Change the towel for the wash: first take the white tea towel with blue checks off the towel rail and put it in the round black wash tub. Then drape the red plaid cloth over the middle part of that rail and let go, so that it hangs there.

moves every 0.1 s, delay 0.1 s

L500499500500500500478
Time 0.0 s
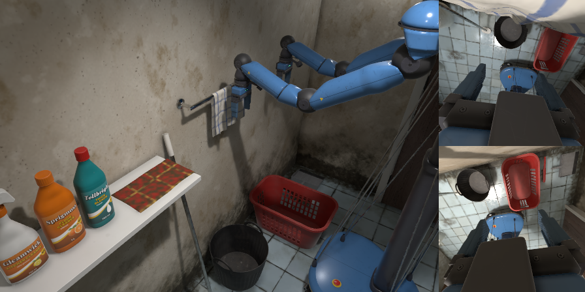C533 R591665651500600500560500580094e652628604 L526663564500600500560500580094e587628518

L501495502502500502500
L502489505505500506500
R501499499 L503482509507500510500
L504477511509500512500
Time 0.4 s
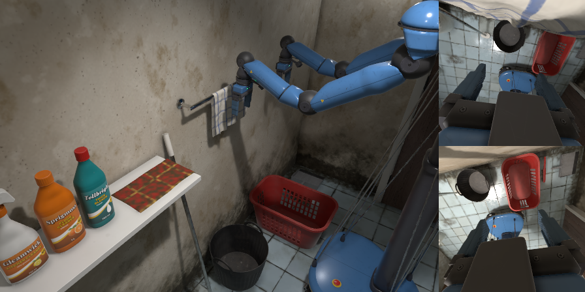C533 R591665651500600500560500580094e652628604 L526660566494600505560500580088e588630518

L505474512510500513500
L505474513510500514500
L504474513510500514500
L503474512510500514500
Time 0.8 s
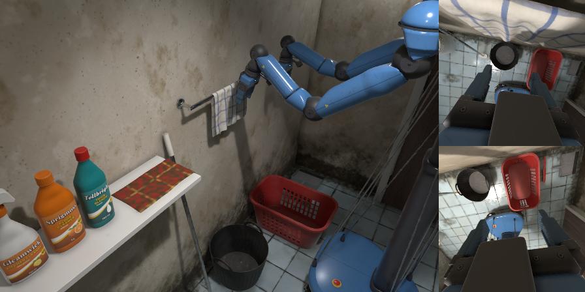C533 R591665650500600500560500580094e652628604 L528649571474595520560500580072e594636517

L504473512510500514500
L504472512510500513500
L504473512510500513500
L503475513510501513500
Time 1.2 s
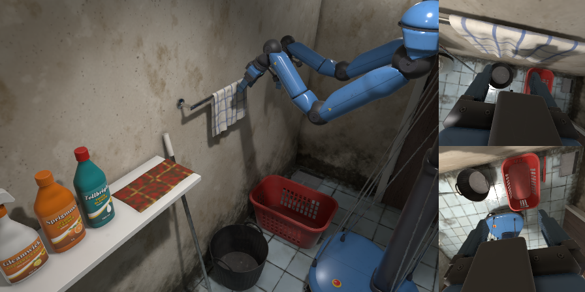C533 R591665650500600500560500580094e652628604 L530637577456583533560500580072e600640516

L498484514508501511500
L490495516506500508500
L485506516503500505500
L483513514502500502500
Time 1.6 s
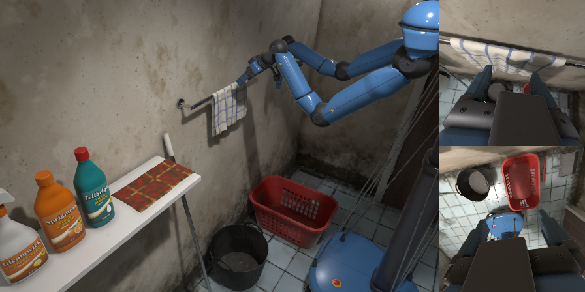C533 R591665650500600500560500580094e652628604 L528631582445572542561500580072e603642516

L483515513
L484514511
L489509508
L496504503
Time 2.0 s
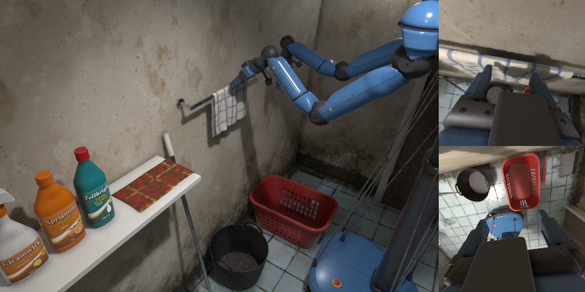C533 R591665651500600500560500580094e652628604 L520638589444571543561500580072e601641517

hold
hold
hold
hold
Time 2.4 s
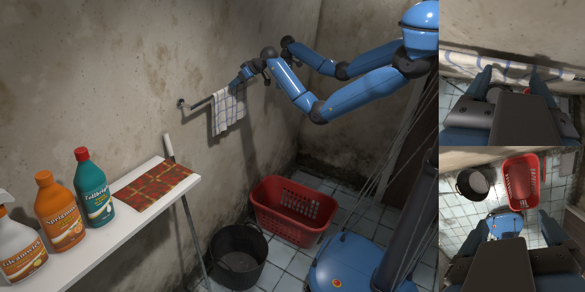C533 R591665650500600500560500580094e652628604 L520638589444571543561500580072e601641517

L499500500
L498501501
L497503502
L497504502
L497503502
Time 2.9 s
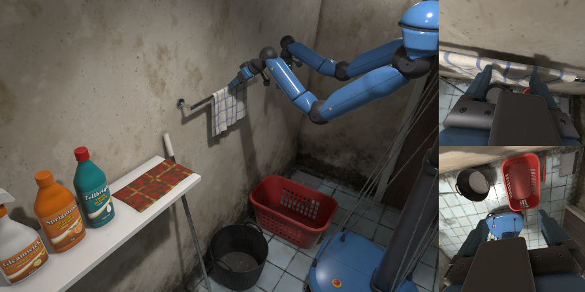C533 R591665650500600500560500580094e652628604 L519639590444571543561500580072e601640518

L498503502
L498504502
L497504502
L497503502
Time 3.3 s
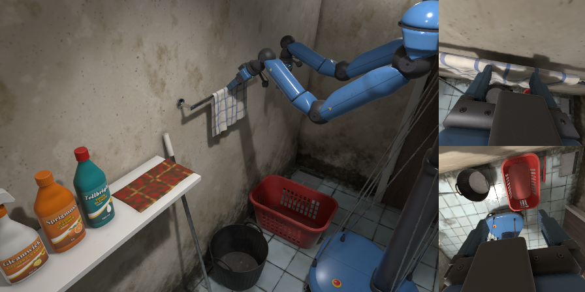C533 R591665650500600500560500580094e652628604 L518641591444571543561500580072e601640518

L500500500
hold
hold
hold
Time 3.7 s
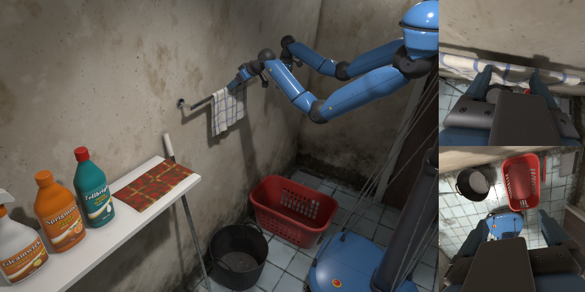C533 R591665650500600500560500580094e652628604 L518641591444571543560500580072e601640518

hold
hold
hold
hold
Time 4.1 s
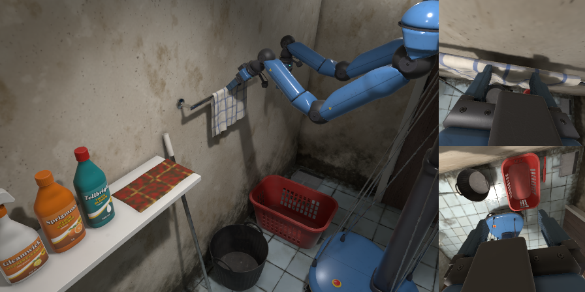C533 R591665650500600500560500580094e652628604 L518641591444571543560500580072e600640518

L499501501500500500490
L498502502500500500490
L498502502500500500490
hold
L498502501
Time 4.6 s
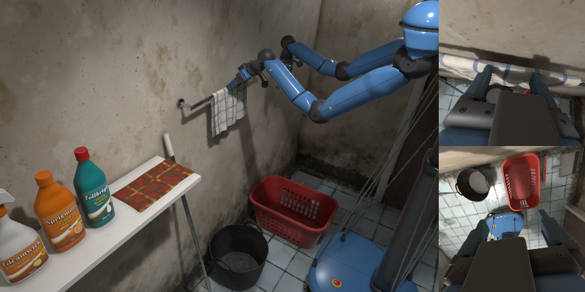C533 R591665650500600500560500580094e652628604 L518641591443571543560500580072e600640518

hold
L498502501500501500490
L499503502500501500490
L499503502500500499490
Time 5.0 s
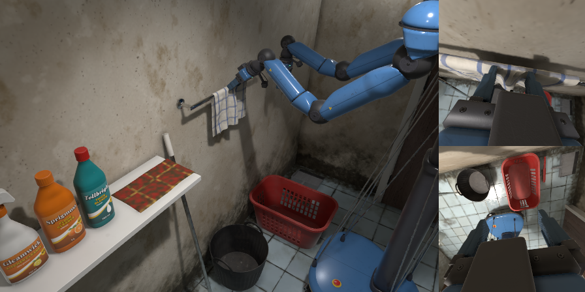C533 R591665650500600500560500580094e652628604 L517641591443570543560500580052e600640518

L499503502500500499490
L498502502500500500490
L498502501500500500490
L498503501500501500490
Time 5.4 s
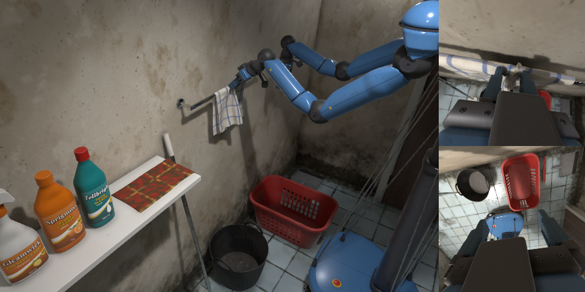C533 R591665650500600500560500580094e652628604 L517641591443570543560500580033e600640518

L499503501500501499490
L499503501500500499490
L498502502500500500490
L498502502500500500492
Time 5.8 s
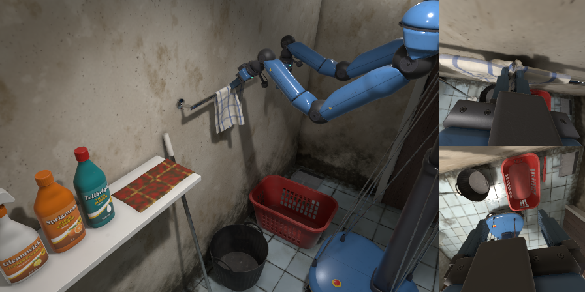C533 R591665650500600500560500580094e652628604 L517641591443571543560500580013e600640518

L498503502500500500493
L499503501
hold
hold
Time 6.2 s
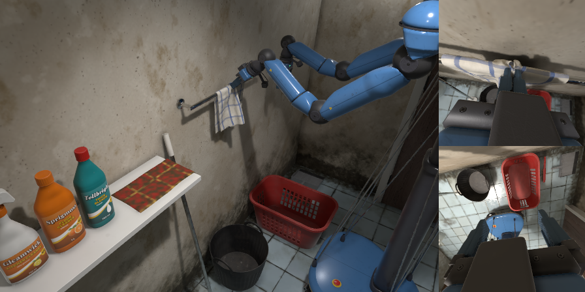C533 R591665650500600500560500580094e652628604 L518641591443570543560500580005e601640518

L498502502
hold
hold
L504490497501500502500
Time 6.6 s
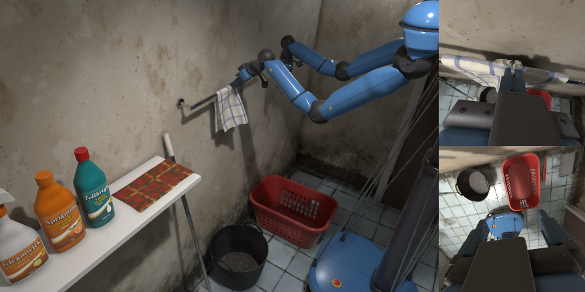C533 R591665650500600500560500580094e652628604 L518641591443570543560500580005e601640518

L511476492503500504500
L518465488505500505500
L523461483505500507500
L529467475506500508500
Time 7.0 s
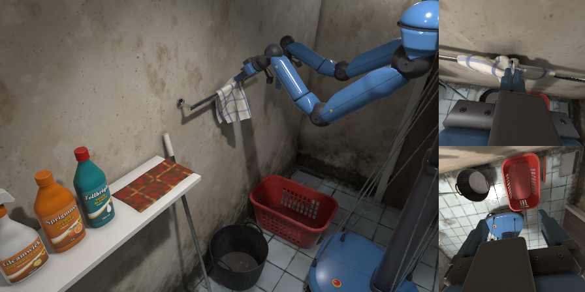C533 R590665651500600500560500580094e652628604 L523630587439564546560500580004e603642517

L532479468506499508500
L532495465505499507500
L531509465504499505500
L526522466503499504500
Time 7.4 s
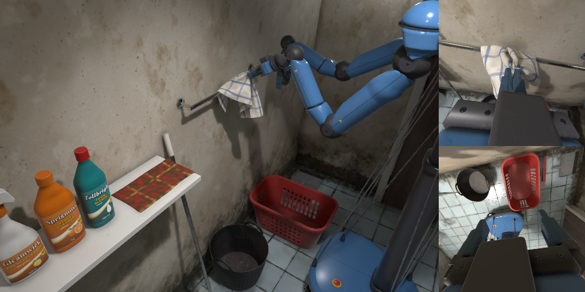C533 R591665650500600500560500580094e652628604 L537624573432553551560500580004e612651509

L521532469
L513541476500500500500
L505547483499500498500
L499551489497499497500
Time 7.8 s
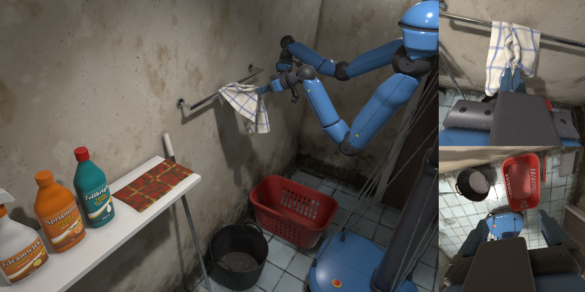C533 R591665650500600500560500580094e652628604 L544639562431551551559500580004e627662492

L495552492497499496500
L494552494497500495500
L494551494497500495500
L493551494497499496500
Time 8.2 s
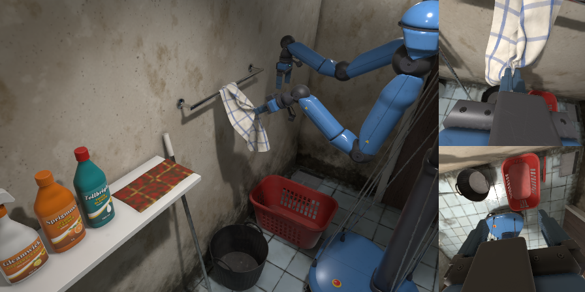C533 R591665650500600500560500580094e652628604 L542662558434558548559500581004e634664484

L493551495497500496500
L493550497497500496500
L493551498497499496500
L492551499497500496500
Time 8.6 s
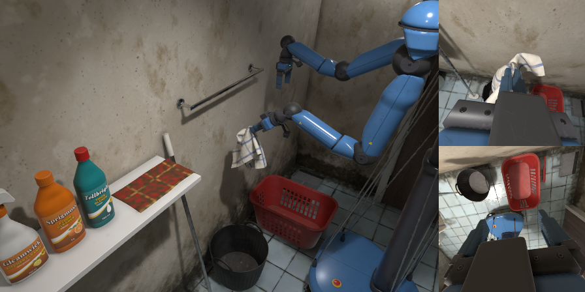C533 R591665650500600500560500580094e652628604 L539685556438564545558500581004e636665482

L491550499497500496500
L491550500497500496500
L492550500497500496500
L492550500497499496500
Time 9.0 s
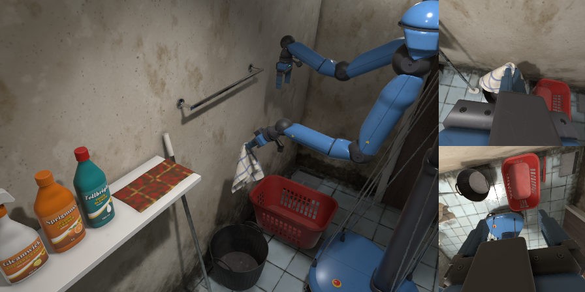C533 R591665650500600500560500580094e652628604 L535708557442570542558500581004e634664483

L492550500497499496500
L492549500497500496500
L492547500497500496500
L493539500498500497500
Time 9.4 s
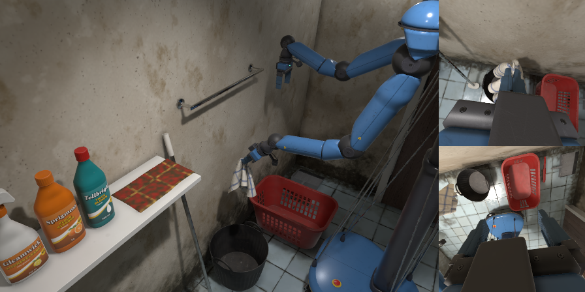C533 R591665650500600500560500580094e652628604 L531730557446575538558500582004e626662489

L495529500499500498500
L498514500
L500503500
hold
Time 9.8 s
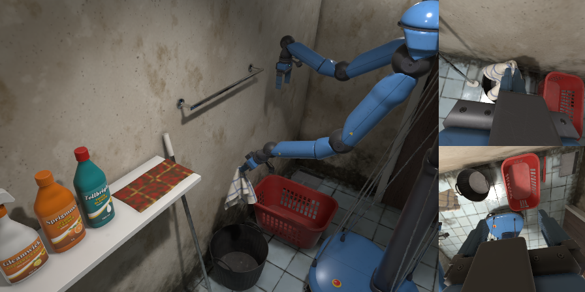C533 R591665651500600500560500580094e652628604 L529741557448577537558500582004e618659494

hold
hold
hold
hold
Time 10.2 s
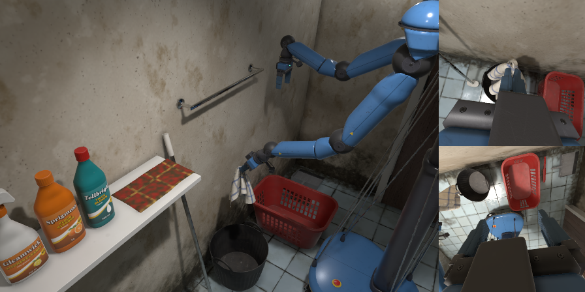C533 R591665650500600500560500580094e652628604 L529740557448577537558500582004e618659494

hold
hold
hold
hold
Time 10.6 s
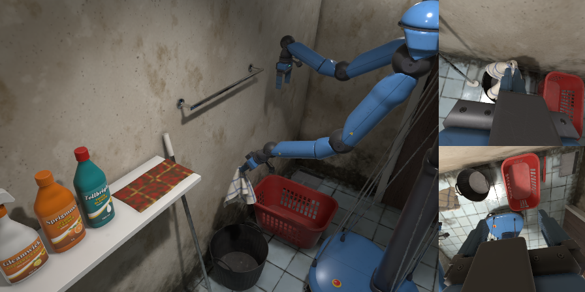C533 R591665650500600500560500580094e652628604 L529740557448577537558500582004e618659494

hold
hold
hold
hold
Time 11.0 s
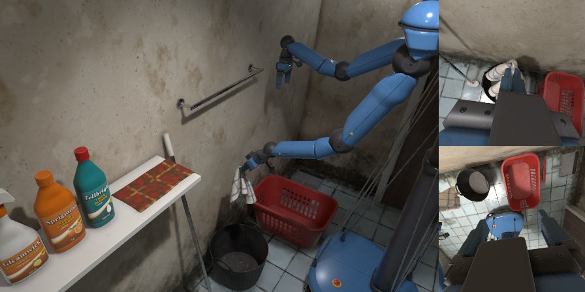C533 R591665650500600500560500580094e652628604 L529740557448577537558500582004e618659494

hold
hold
hold
R500502500 L500502499
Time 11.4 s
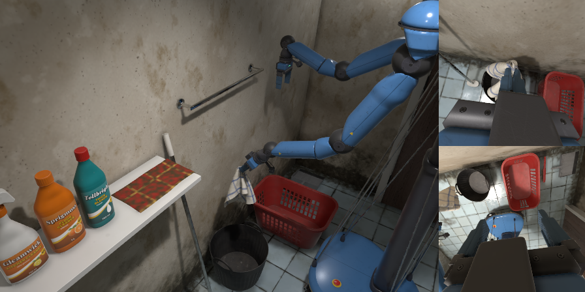C533 R591665650500600500560500580094e652628604 L529740557448577537558500582004e618659494

R500506500e500506500 L500506499e500506500
R500510500e500512500 L500509500e501512500
R500514500e500516500 L500513500e501516500
R500517500e500518500 L500517500e500518500
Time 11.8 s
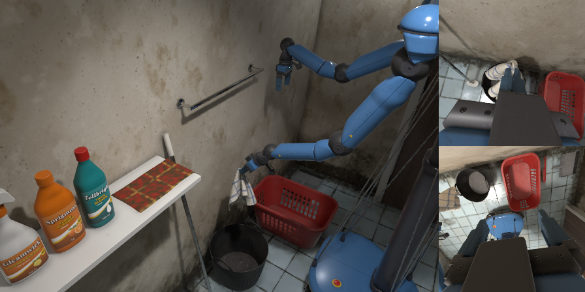C533 R591669650500600500560500580094e652631604 L529744557448577537558500582004e618661494

R500521500e500521500 L500522500e499519501
R500524500e501522499 L500525500e497519502
R500523500e501521499 L500523500e498519502
R501522500e501521500 L500521500e499519501
